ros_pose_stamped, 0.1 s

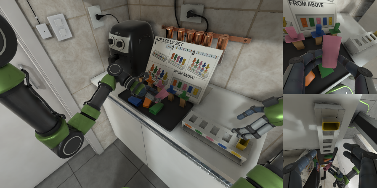R 634 -103 1064, -28 47 -84, -92 -37 10, 69, tips 0 -43 146, 12 42 147, -12 42 146. L 521 228 1022, 69 -32 -65, -29 -94 16, 35, tips 0 27 145, 12 -26 147, -12 -25 146. Base. Camera 218 -169 1489, 36 66 -66, 83 -54 -9
right_pose: {position: {x: 0.6340, y: -0.1028, z: 1.0643}, orientation: {x: -0.787, y: 0.547, z: 0.261, w: 0.116}}
right_gripper: {position: 0.0687}
right_thumb: {thumb_x: 0.0000, thumb_y: -0.0434, thumb_z: 0.1457}
right_index: {index_x: 0.0115, index_y: 0.0424, index_z: 0.1465}
right_middle: {middle_x: -0.0115, middle_y: 0.0423, middle_z: 0.1464}
left_pose: {position: {x: 0.5211, y: 0.2285, z: 1.0224}, orientation: {x: 0.903, y: -0.100, z: 0.396, w: 0.133}}
left_gripper: {position: 0.0352}
left_thumb: {thumb_x: 0.0000, thumb_y: 0.0267, thumb_z: 0.1448}
left_index: {index_x: 0.0115, index_y: -0.0260, index_z: 0.1466}
left_middle: {middle_x: -0.0115, middle_y: -0.0250, middle_z: 0.1463}
base: {forward: 0.0000, left: 0.0000, turn_left: 0.000}

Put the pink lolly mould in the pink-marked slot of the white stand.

right_pose: {position: {x: 0.6235, y: -0.0300, z: 1.0667}, orientation: {x: -0.799, y: 0.443, z: 0.394, w: 0.099}}
right_gripper: {position: 0.0694}
right_thumb: {thumb_x: 0.0000, thumb_y: -0.0437, thumb_z: 0.1457}
right_index: {index_x: 0.0115, index_y: 0.0428, index_z: 0.1465}
right_middle: {middle_x: -0.0115, middle_y: 0.0427, middle_z: 0.1465}
left_pose: {position: {x: 0.5238, y: 0.1606, z: 1.0399}, orientation: {x: 0.826, y: -0.177, z: 0.495, w: 0.202}}
left_gripper: {position: 0.0202}
left_thumb: {thumb_x: 0.0000, thumb_y: 0.0178, thumb_z: 0.1427}
left_index: {index_x: 0.0115, index_y: -0.0174, index_z: 0.1446}
left_middle: {middle_x: -0.0115, middle_y: -0.0187, middle_z: 0.1449}
base: {forward: 0.0000, left: 0.0001, turn_left: 0.000}
